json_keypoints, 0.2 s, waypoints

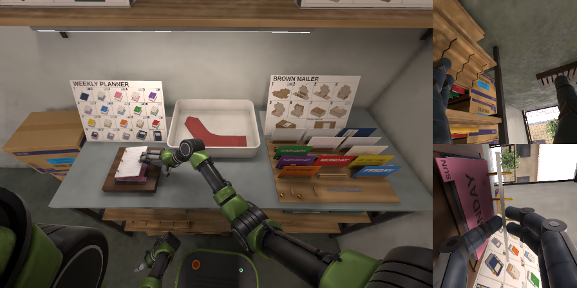R 471 355 889, -8 99 -9, -2 9 100, 2, tips 0 -11 145, 12 9 146, -12 8 147. L 159 366 460, 9 49 -87, -89 44 16, 126, tips 0 75 145, 12 -74 147, -12 -74 147. Base. Head 6 53. Camera 106 10 1522, 60 6 -80, 10 -100 0
{"right": {"points": [480.7, 235.7, 900.1, 470.8, 353.7, 877.9, 470.3, 355.7, 900.0], "thumb": [0.0, -11.0, 144.5], "index": [11.5, 8.5, 146.4], "middle": [-11.5, 8.1, 146.7]}, "left": {"points": [148.6, 306.8, 563.9, 94.6, 397.6, 471.3, 224.1, 334.0, 448.6], "thumb": [0.0, 75.2, 145.4], "index": [11.5, -74.1, 146.5], "middle": [-11.5, -74.1, 146.5]}, "base": [0.0, 0.0, 0.000], "head": [0.099, 0.919]}

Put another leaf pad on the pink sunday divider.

{"right": {"points": [470.8, 203.6, 898.4, 472.8, 323.6, 884.9, 474.8, 323.4, 913.1], "thumb": [0.0, -14.0, 144.5], "index": [11.5, 12.5, 146.4], "middle": [-11.5, 12.1, 146.7]}, "left": {"points": [149.1, 306.1, 564.0, 94.2, 396.8, 471.9, 224.2, 334.3, 448.6]}, "base": [0.1, 0.1, 0.000], "head": [0.097, 0.919]}
